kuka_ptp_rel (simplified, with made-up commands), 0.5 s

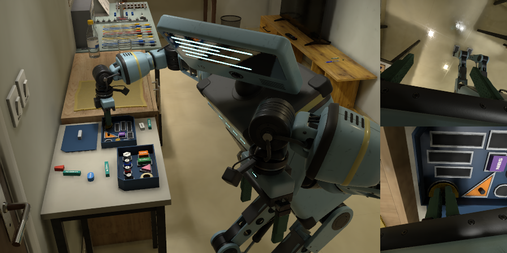R joints 118 86 -94 88 -90 82 -1, 435 -599 814, 0 0 -100, -5 100 0, 8. L joints 47 117 19 127 133 -100 42, 297 361 1095, 0 0 -100, 0 -100 0, 110. Torso joints 341. Base. Camera 636 839 1641, -32 -80 -52, -93 37 0

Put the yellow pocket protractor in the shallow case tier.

R: PTP_REL {A1 -0.93, A2 -0.20, A3 -0.40, A4 -0.25, A5 -0.02, A6 -1.31, A7 -0.05}
R: GRIP(0.0)
